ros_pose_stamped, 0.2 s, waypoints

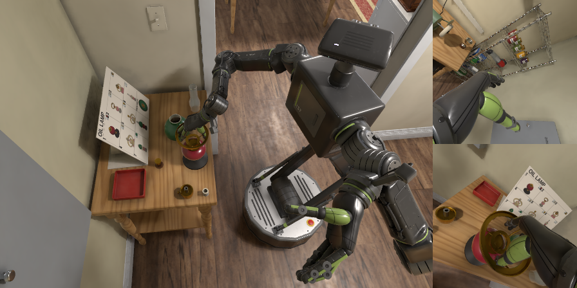R 488 -181 174, 0 0 -100, 96 -30 0, 90, tips 16 -1 126, 24 106 124, 7 103 126, -10 40 66, -21 39 60. L 439 442 679, 99 -13 3, -13 -92 38, 96, tips 15 12 123, 21 -106 124, 4 -106 125, -13 -107 122, -28 -104 102. Base. Camera 611 519 1195, -17 -52 -84, -95 33 -2
right_pose: {position: {x: 0.4877, y: -0.1813, z: 0.1737}, orientation: {x: 0.805, y: 0.594, z: -0.002, w: 0.001}}
right_gripper: {position: 0.0900}
right_thumb: {thumb_x: 0.0157, thumb_y: -0.0008, thumb_z: 0.1261}
right_index: {index_x: 0.0237, index_y: 0.1057, index_z: 0.1243}
right_middle: {middle_x: 0.0065, middle_y: 0.1027, middle_z: 0.1263}
right_ring: {ring_x: -0.0099, ring_y: 0.0401, ring_z: 0.0661}
right_little: {little_x: -0.0214, little_y: 0.0391, little_z: 0.0600}
left_pose: {position: {x: 0.4394, y: 0.4422, z: 0.6788}, orientation: {x: 0.691, y: 0.091, z: 0.693, w: 0.184}}
left_gripper: {position: 0.0960}
left_thumb: {thumb_x: 0.0150, thumb_y: 0.0120, thumb_z: 0.1231}
left_index: {index_x: 0.0211, index_y: -0.1057, index_z: 0.1242}
left_middle: {middle_x: 0.0039, middle_y: -0.1062, middle_z: 0.1253}
left_ring: {ring_x: -0.0126, ring_y: -0.1069, ring_z: 0.1215}
left_little: {little_x: -0.0282, little_y: -0.1044, little_z: 0.1022}
base: {forward: 0.0000, left: 0.0000, turn_left: 0.000}

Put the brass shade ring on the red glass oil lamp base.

right_pose: {position: {x: 0.4876, y: -0.1814, z: 0.1739}, orientation: {x: 0.805, y: 0.594, z: -0.002, w: 0.001}}
right_gripper: {position: 0.0960}
right_thumb: {thumb_x: 0.0209, thumb_y: -0.0369, thumb_z: 0.1103}
right_index: {index_x: 0.0237, index_y: 0.1056, index_z: 0.1243}
right_middle: {middle_x: 0.0048, middle_y: 0.1326, middle_z: 0.1141}
right_ring: {ring_x: -0.0097, ring_y: 0.0404, ring_z: 0.0658}
right_little: {little_x: -0.0211, little_y: 0.0384, little_z: 0.0596}
left_pose: {position: {x: 0.4392, y: 0.4420, z: 0.6789}, orientation: {x: 0.691, y: 0.091, z: 0.693, w: 0.184}}
base: {forward: -0.0002, left: -0.0001, turn_left: 0.000}
